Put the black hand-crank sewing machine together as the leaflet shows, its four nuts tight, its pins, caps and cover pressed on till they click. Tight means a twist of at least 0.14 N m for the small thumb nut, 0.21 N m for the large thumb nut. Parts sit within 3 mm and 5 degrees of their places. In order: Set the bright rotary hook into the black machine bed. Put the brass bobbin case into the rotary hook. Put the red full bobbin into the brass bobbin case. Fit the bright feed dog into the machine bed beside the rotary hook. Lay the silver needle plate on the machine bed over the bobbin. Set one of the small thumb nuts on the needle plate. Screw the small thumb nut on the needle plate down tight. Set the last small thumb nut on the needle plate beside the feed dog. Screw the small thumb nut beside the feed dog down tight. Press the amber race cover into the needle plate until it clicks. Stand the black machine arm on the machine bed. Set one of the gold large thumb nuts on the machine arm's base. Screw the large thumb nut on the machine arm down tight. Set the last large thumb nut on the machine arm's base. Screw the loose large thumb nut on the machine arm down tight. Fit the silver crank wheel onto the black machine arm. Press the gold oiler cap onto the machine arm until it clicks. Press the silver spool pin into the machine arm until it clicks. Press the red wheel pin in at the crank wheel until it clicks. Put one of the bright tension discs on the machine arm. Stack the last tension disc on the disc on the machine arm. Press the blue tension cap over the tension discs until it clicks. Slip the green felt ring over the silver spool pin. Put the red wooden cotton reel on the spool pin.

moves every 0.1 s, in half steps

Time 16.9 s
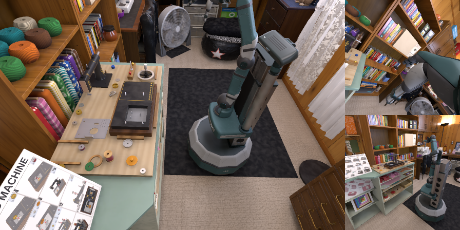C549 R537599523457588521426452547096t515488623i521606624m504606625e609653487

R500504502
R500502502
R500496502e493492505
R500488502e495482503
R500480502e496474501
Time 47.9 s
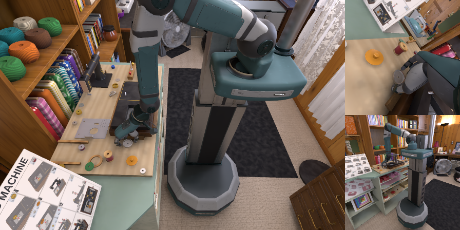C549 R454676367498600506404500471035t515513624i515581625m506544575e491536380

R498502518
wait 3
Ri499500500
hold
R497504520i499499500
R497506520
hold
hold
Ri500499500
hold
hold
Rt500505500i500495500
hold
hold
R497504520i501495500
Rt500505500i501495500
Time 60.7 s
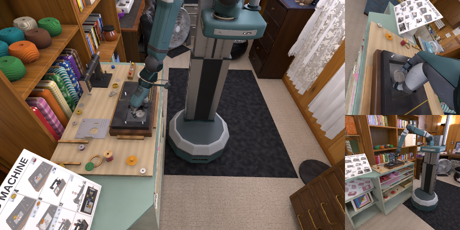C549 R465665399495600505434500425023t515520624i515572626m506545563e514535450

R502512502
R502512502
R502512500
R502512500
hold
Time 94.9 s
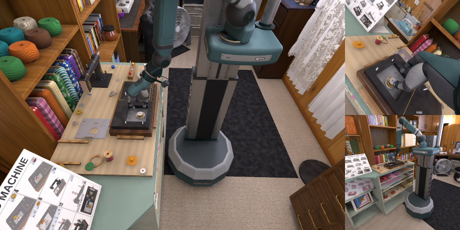C549 R465654400499599490404497474019t515523624i516570625m507544575e508517426

hold
hold
B508500500
B521500500
B536500500
B548500500
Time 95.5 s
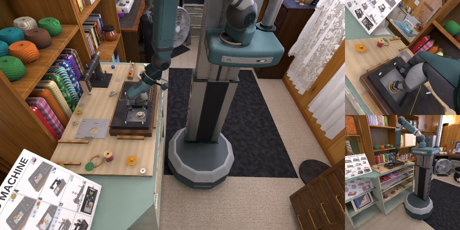C549 R465654393499599489404497474019t515523624i516570625m507544575e508517419

B557500499
B562500499
B561500499
B556500499
B547500499
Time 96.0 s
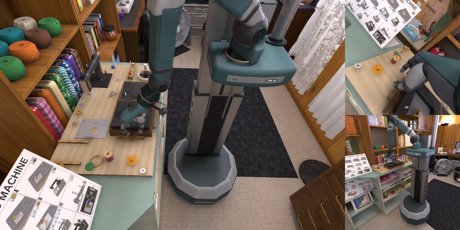C549 R464654362499600490403497474019t515523624i516570625m507544575e507517389

B536500500
B521500500
hold
hold
hold
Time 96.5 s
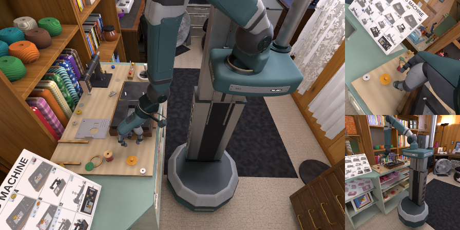C549 R463654353499599490403497474019t515523624i516570625m507544575e507517379

hold
hold
hold
hold
hold
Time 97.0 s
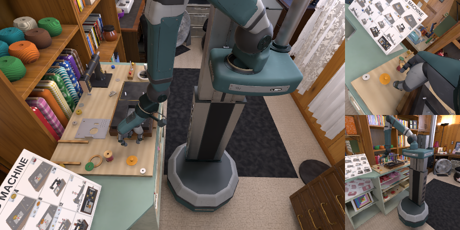C549 R463654353499599490403497474019t515523624i516570625m507544575e507517379

hold
hold
R487502536498506500500t500505500i500496500
R478500559496514500500
R471500579494520498500t500505500
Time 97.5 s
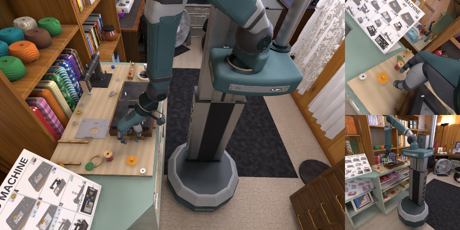C549 R462654356499599489402496479014t515526624i516568625m507544575e506517381

R465502591494524498500t500501500i499500500
R462502605492530498500t500504499i500496499m500500499
R458502618492532500500t500501500i500498500m499500500
R457502626492534500500t500504499i501496499m499500499
R455502628492534500500t500508498i501493498m500500497
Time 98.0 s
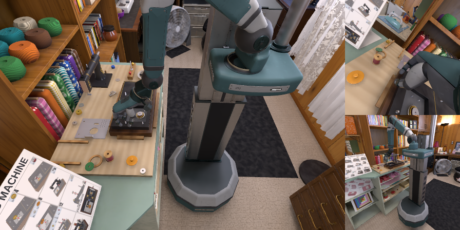C549 R454654374496599484400497503009t516530624i516565625m506544574e502518393

R457502628492534500500t500501500i500499500m500499500
R457500630492534500500t500504499i500497499m500500499
R459500632492534502500t500495502i499504502m500500502
R459502632492532502500t500501500i499500500m500500501
R461502632492530502500t499496501i499503501
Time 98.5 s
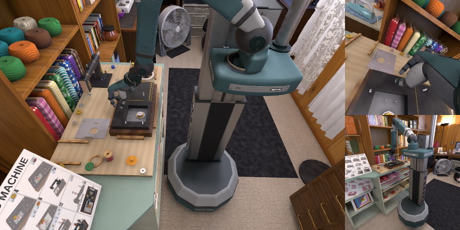C549 R441654403489597479407498537006t515532624i516563625m506543574e499520409

R463502631492530502500t500497500m500500501
R465502631492530504500
R465502629492528504500
R465502629492526504500
R467506627492526504500
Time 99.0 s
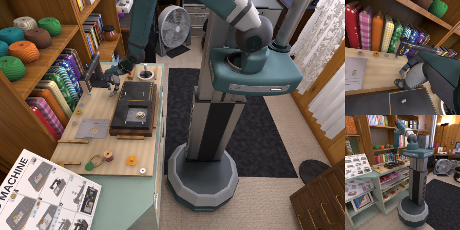C549 R430654431481595477420499560010t515529624i515564625m506543574e498525422

R470520619494522504500
R476536603494518502500
R489552570496512502500
R501560540
R509552524
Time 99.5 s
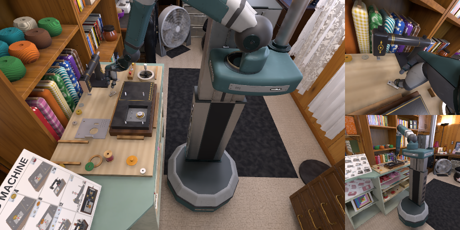C549 R423664448476594476430500571010t515529624i515564625m506543574e494536431

R509536520
R507520518
hold
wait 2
R507502518
hold
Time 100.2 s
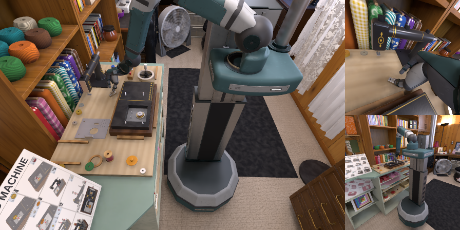C549 R423668448476594477430500571010t515529624i515564625m506543574e493540432

hold
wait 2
R506512510500496500500
R508522502500494500500
R508526504
R506524510
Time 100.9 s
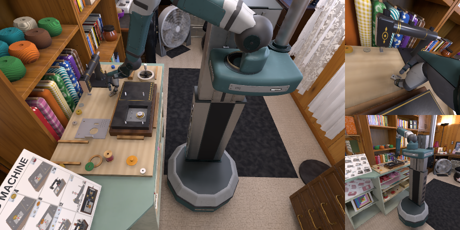C549 R424672446477594477428499570010t515529624i515564625m506543574e491543432

R507516516498498500500
R507508518
hold
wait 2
Rt500505500i500496500
hold
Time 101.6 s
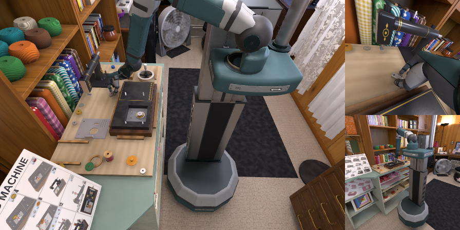C549 R424673446477594477428500570007t515531624i515563625m506543574e491544432

hold
Rt500504500i501496500
Rt500503500i501496500
Rt500503500
Rt500503500i500496500
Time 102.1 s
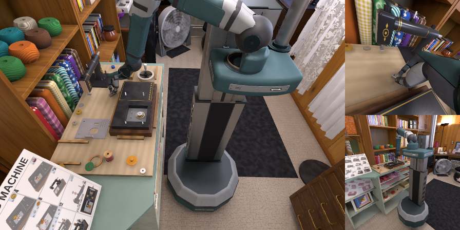C549 R424673446477594477428500570000t516536624i516558625m506543574e491544432

Rt500504500i500496500
Ri500496500
Rt499500500i500499500
Rt500505498i501493497m500500499
Rt501511496i502488495m500500497
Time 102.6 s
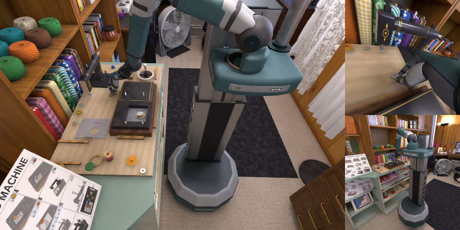C549 R424673446477594477428500570000t515538624i516555625m506543574e491544432

Rt502515494i503485494
Rm500500497
Rm500500497
Rm500500497
Rm500500497
